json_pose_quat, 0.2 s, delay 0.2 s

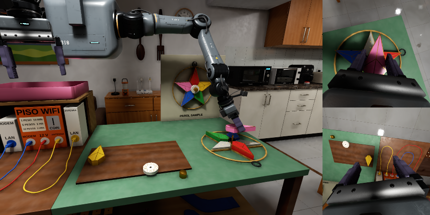R 458 36 377, 2 6 -100, 42 -91 -4, 94. L 224 747 111, 18 51 -84, 95 -32 0, 57. Base. Camera 885 326 396, -96 6 -27, 6 100 0
{"right": {"position": [0.458, 0.036, 0.377], "rotation": [0.027, -0.976, -0.215, -0.018], "gripper": 0.094}, "left": {"position": [0.224, 0.747, 0.111], "rotation": [0.163, -0.780, -0.558, -0.231], "gripper": 0.057}, "base": [0.000, 0.000, 0.000]}

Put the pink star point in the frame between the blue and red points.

{"right": {"position": [0.459, 0.036, 0.377]}, "left": {"position": [0.219, 0.808, 0.072], "rotation": [0.149, -0.752, -0.613, -0.188], "gripper": 0.054}}
